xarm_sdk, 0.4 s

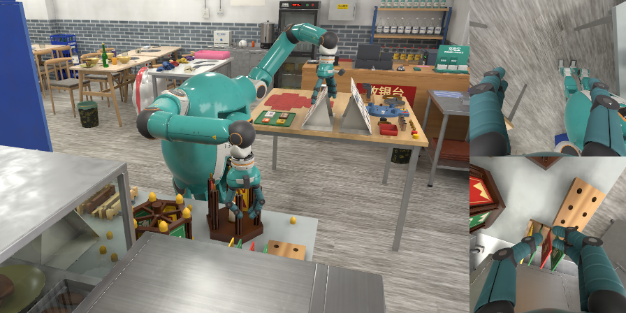R 553 -387 209, 2 6 -100, 57 82 6, 14, tips 0 -16 146, 12 15 147, -12 15 146. L 340 328 370, 0 0 -100, 0 -100 0, 126, tips 0 75 145, 12 -74 147, -12 -74 147. Base. Camera 1148 -1044 756, -64 66 -39, 72 70 0
right.set_servo_cartesian([552.7, -387.3, 209.1, 176.3, -1.2, 145.2])
right.set_gripper_position(98)
right.move_thumb(0.0, -16.4, 145.8)
right.move_index(11.5, 15.3, 146.6)
right.move_middle(-11.5, 15.1, 146.5)
left.set_servo_cartesian([340.2, 327.8, 370.2, -179.8, 0.1, 0.0])
left.set_gripper_position(850)
left.move_thumb(0.0, 75.1, 145.4)
left.move_index(11.5, -74.1, 146.5)
left.move_middle(-11.5, -74.1, 146.5)
base.move(0.0, 0.0, 0.0)

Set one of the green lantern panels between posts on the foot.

right.set_servo_cartesian([580.4, -398.8, 199.6, 176.4, -0.6, 145.2])
right.move_thumb(0.0, -15.9, 145.0)
right.move_index(11.5, 15.1, 146.6)
right.move_middle(-11.5, 15.2, 146.4)
left.set_servo_cartesian([340.3, 328.1, 370.0, -179.9, 0.1, 0.0])
base.move(0.1, 0.0, 0.0)
